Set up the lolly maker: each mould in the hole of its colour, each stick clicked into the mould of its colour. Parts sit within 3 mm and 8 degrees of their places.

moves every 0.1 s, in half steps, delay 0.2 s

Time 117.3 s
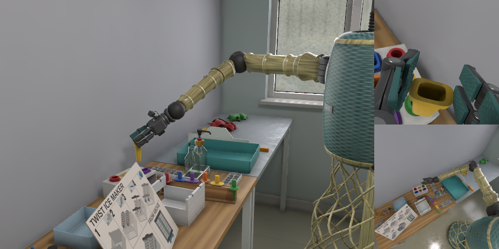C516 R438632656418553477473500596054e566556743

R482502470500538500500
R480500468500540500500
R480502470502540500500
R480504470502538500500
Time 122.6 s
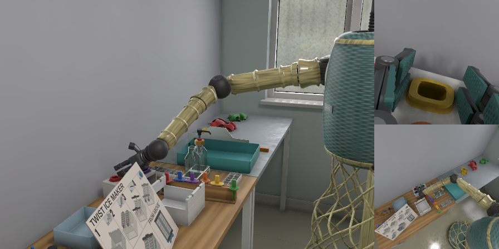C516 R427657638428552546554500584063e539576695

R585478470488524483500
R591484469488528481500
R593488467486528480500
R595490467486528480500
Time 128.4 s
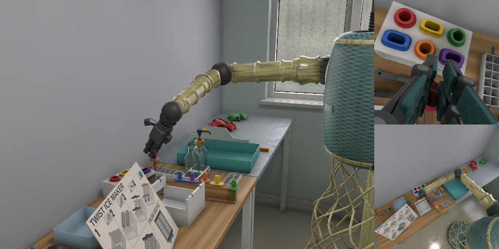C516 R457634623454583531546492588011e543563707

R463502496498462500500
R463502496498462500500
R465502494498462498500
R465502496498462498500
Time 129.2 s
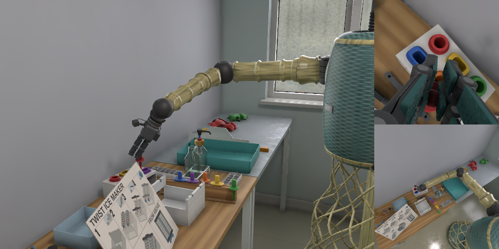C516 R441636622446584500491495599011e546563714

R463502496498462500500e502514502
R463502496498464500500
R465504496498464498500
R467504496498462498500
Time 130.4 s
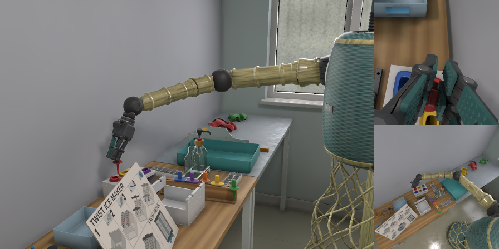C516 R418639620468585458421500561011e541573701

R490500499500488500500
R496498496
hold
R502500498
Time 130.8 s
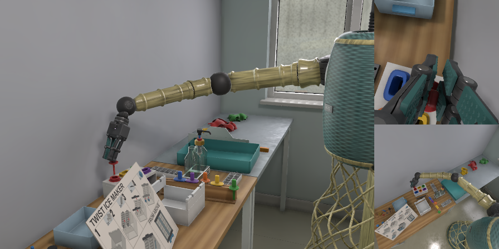C516 R415639620472585455415500553011e540574696

hold
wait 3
R500500502
hold
hold
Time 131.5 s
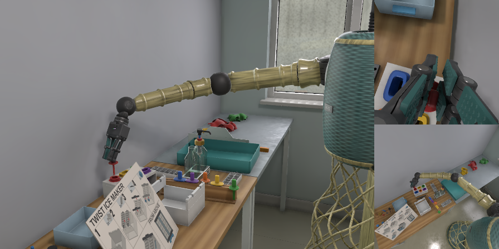C516 R415639620472585455415500553011e540574696

R502498500
hold
R502508500
R502526502
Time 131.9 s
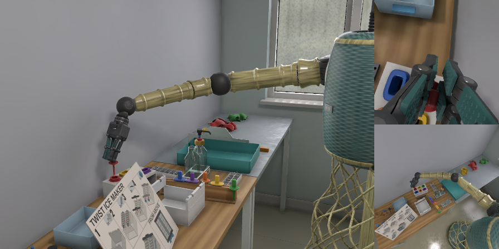C516 R415639620472585455415500553011e540574697

R502544504
R500556502500502500500
R500552500
R502540498
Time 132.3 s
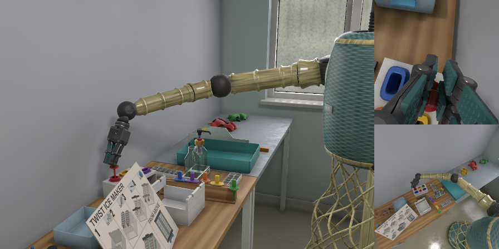C516 R416647621472585455415500553011e540579695

R502526500
R500518500
R500516500
R500518498
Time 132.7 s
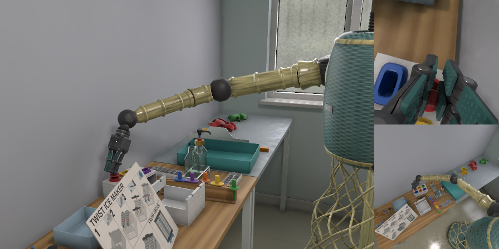C516 R416654621472585455416500554011e540582694

R500518498
R500524498
R500524498
hold
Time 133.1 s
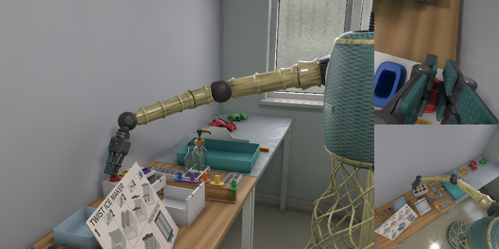C516 R416656621471585456416500554011e540583692

hold
R502512496
R502502498500500500511
R502500498
R502498498
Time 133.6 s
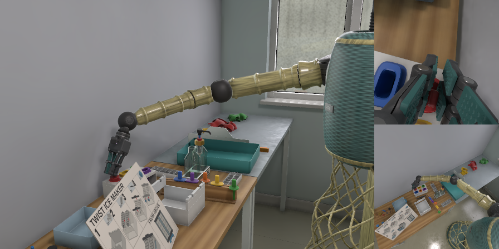C516 R416656620471585456416500554011e540583693

hold
R502496502
hold
hold
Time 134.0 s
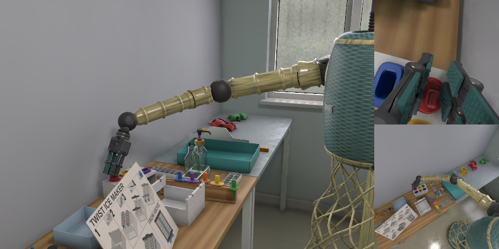C516 R416656620471585456416500554022e540583693

hold
hold
hold
hold
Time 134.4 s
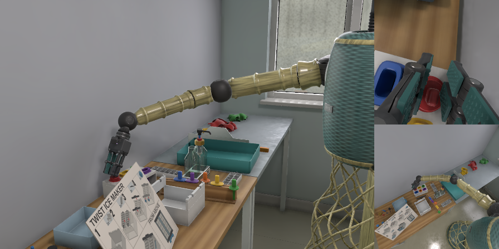C516 R416656621471585456416500554022e540583694

R500500498
hold
hold
hold
R502478500
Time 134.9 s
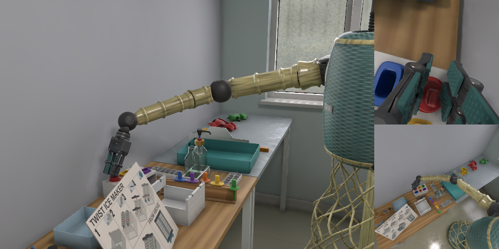C516 R416656620471585456416500554022e540583693

R504456502
R511436505500502500500
R522430501500506502526e514470549
R548450498499518506500e527468579
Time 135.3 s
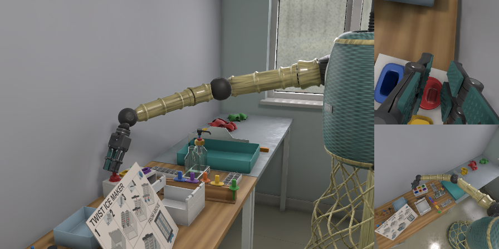C516 R417648621471585456416500554022e541578697

R576482497497530508500e540468598
R590496497497534508500e543468594
R592498493497534510500e539476576
R590500495497536510500e538488564
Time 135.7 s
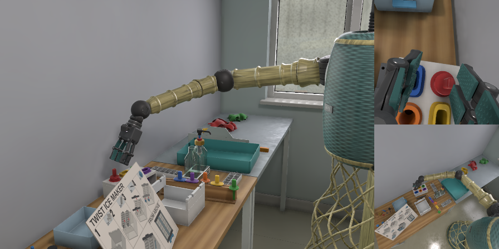C516 R431642621458582462428496570048e548571716

R592502495495536509500e537500556
R592502495497536508500e531512543
R590502495497536508500
R586500496497536510500
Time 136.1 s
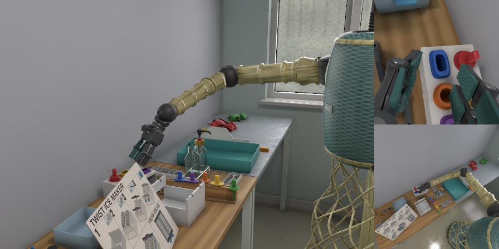C516 R451642620443577473450492586048e556571728

R586500494497536510500
R588500496497536508500
R588500496497536508500e508534501
R588500496499538510500e503540494
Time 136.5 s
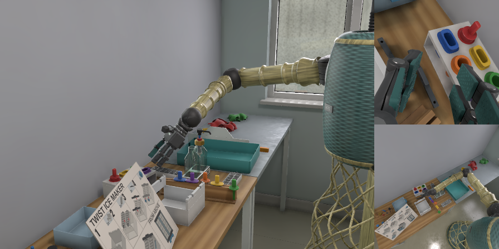C516 R470641619432572488475492596048e560575733

R588502496499538510500
R588504496499538510500
R590510495499538508500
R588516496499538508500
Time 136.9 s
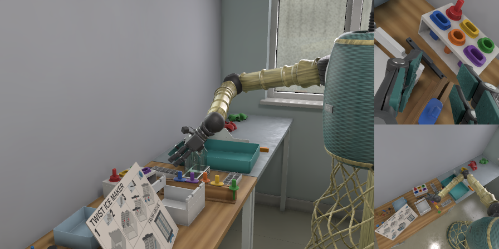C516 R489641619425566506502494600048e560583731

R588524496499538510500e487556457
R588530496501536510500e490564453
R588534496501536508500
R576534495501532506500
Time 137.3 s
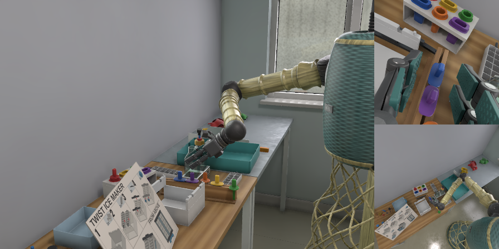C516 R509646618424561525529497596048e558594723

R562532495501526506500e491546455
R545526493500520504500e467488456
R530518496500514502500e446434456
R510508501e461438472
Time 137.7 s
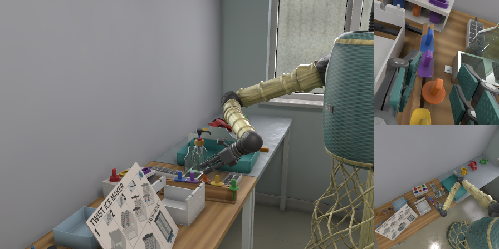C516 R523652617427557538546501589048e555600714

R502504504e485472490
Re498494498
R500500500
R498502498502500498479
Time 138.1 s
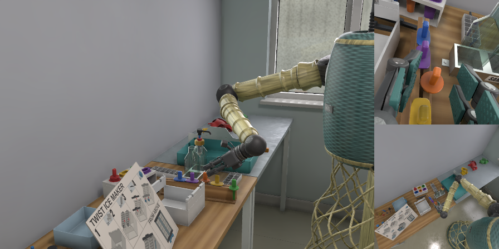C516 R525653618428557540549501587048e550592710

R490508503502494500500
R483516512500488500500
R476526519500488500500
R472530517500490500500
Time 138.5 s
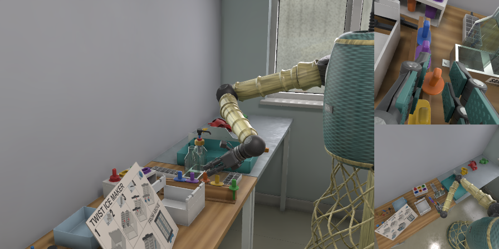C516 R523655619427557538545500589027e551591713

R475526513
R483518508
R493510505
hold
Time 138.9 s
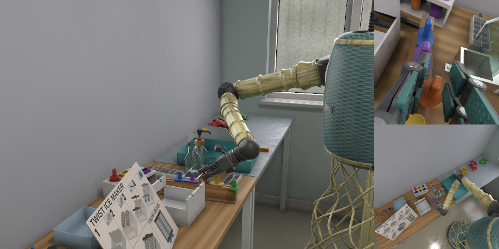C516 R517660622425557534542500591027e553590716

hold
R500500498500500500473
hold
hold
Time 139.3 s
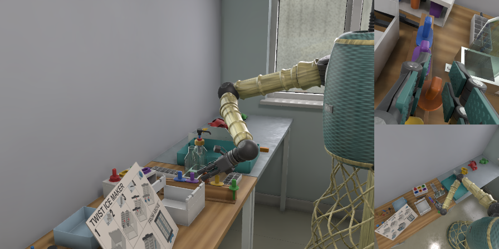C516 R517661622425557534542500591026e553590716

hold
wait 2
R500478498
R500454498
R502428500
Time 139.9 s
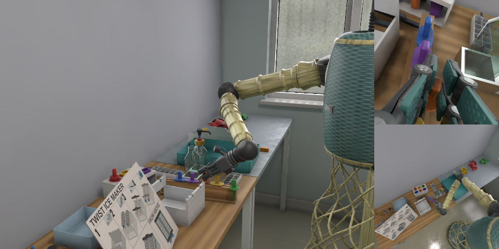C516 R517660622425557534542500591011e553589717

R500410500500498500500
R488402501500494500500
R474410503500488500500
R454434505500478500500
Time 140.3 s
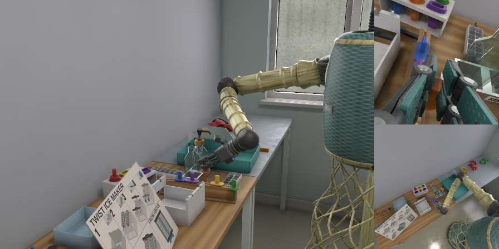C516 R517644622425557533540500592011e552580720

R438462505500468500500
R430478506500462502500
R430486506498462502500e541470562
R430490506498462500500e543478557
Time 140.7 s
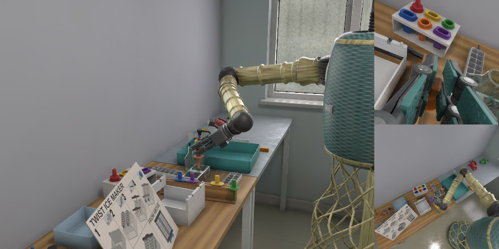C516 R506631623420557519523499597011e557568730

R430494506500460500500
R430500506500460500500
R430504508498462500500
R430508508498462500500
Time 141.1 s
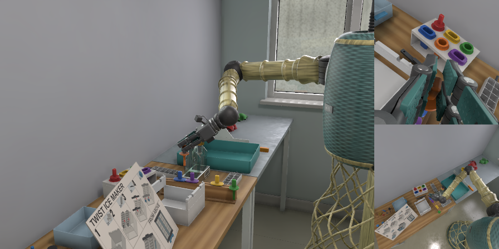C516 R491629625418557496495499600011e564563740

R430512506500460500500
R432514506500460500500
R432516506500462500500
R430516506500462500500
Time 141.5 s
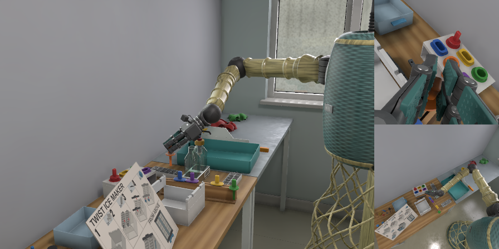C516 R475631626422557474468499595011e568559745

R430516506500462500500
R432518506498462498500
R434518506500462498500
R436514506500464500500
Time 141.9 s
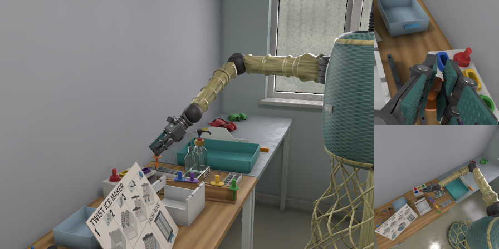C516 R460634627433557453442500582011e565552741

R436510507500468500500
R443508509502472500500
R451506508502476500500
R466506504502482500500
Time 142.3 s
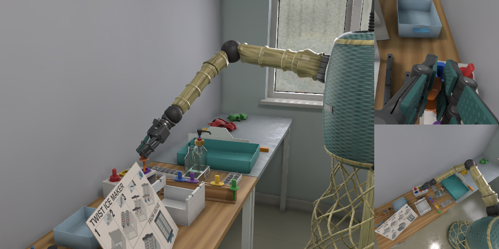C516 R447637629447556436423501564011e552531721

R480506502502488500500
R490504499500494500500
R498500496500498500500
hold
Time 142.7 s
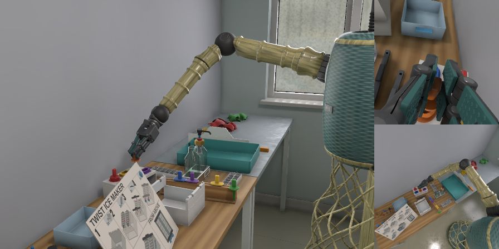C516 R440638630456557431416500554011e547528711

hold
hold
hold
R500500500
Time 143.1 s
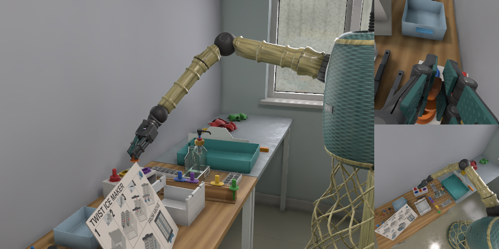C516 R440638630456557431416500553011e547528711

R502500504
hold
hold
hold
R498518498
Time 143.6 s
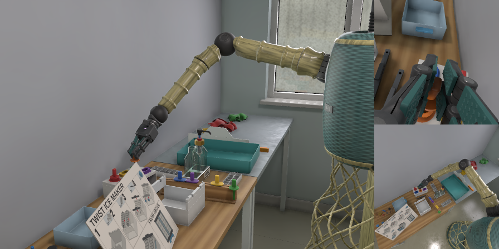C516 R440639630456557431416500554011e547528711

R498536498
R500552498
R500554498
R500544498
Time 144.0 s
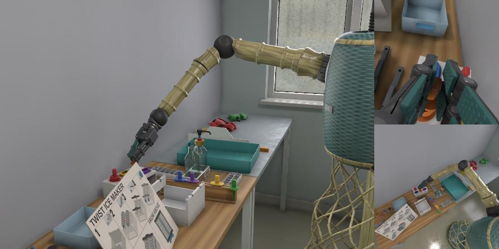C516 R439646630456557431415500553011e546534711

R500532500
R502522500
R502516498
R500516496
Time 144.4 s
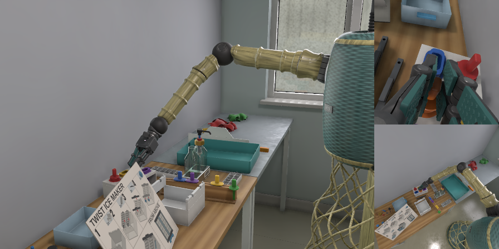C516 R439654630456557431415500553011e545540711

R500518496
R500520500
R502522500
R502524498
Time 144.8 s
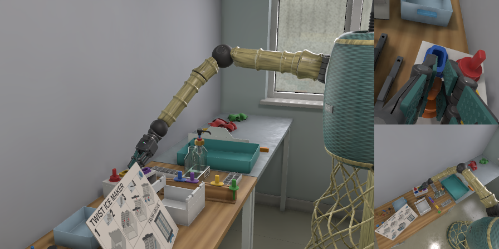C516 R439656630456557430416500554011e544543710

hold
R500524498500498500500
hold
hold
R502512500
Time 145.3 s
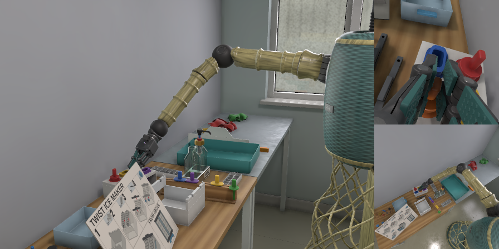C516 R439656630456557430415500553011e544543709

R502502500500500500511
R502500500
R502496502
hold
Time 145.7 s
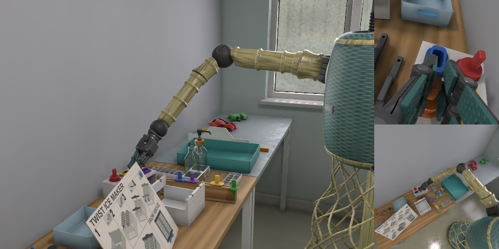C516 R439656630456557430415500553021e544543710

hold
R500500498
hold
hold
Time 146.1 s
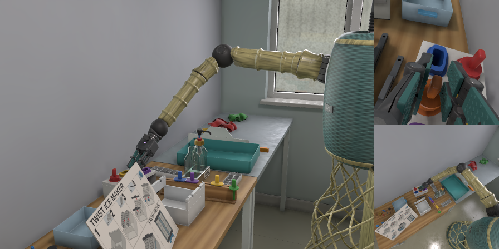C516 R439655630456557430415500553022e544542710

hold
hold
hold
R500498498
R500498496
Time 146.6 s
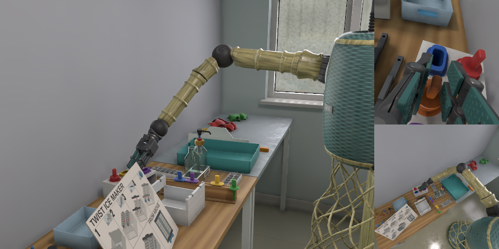C516 R439656630456557430415500553022e544542710

hold
hold
hold
R504480504
R505456505
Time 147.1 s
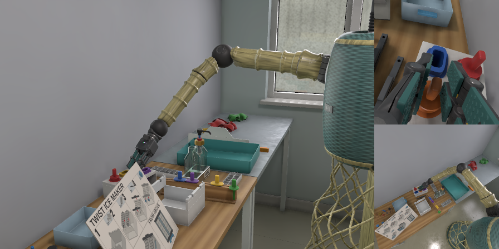C516 R439655630456557430415500553022e544542710

R505428507
R512416503500500500526
R544428495500498500500
R577452485502496500500
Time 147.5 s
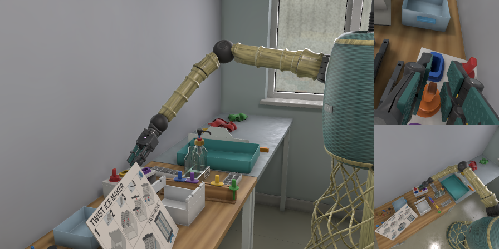C516 R440644631456556430415500553023e547531713

R599474482
R606488477500494498500
R608498477
R608500475500494500500
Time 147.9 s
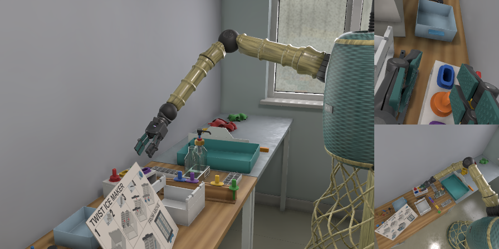C516 R457635628457557430415499552048e556524725

R610500477500494500500
R610500477500494498500
R608500479500494498500
R608500477500494500500
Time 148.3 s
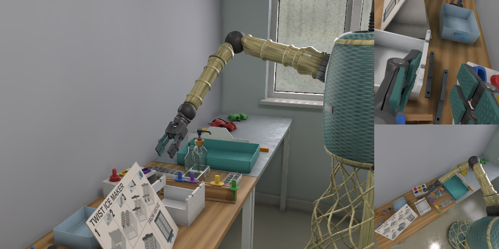C516 R480635624460557429413499549048e566529739

R608502477500494500500
R608502477
R608506477500496498500
R608514477500494498500
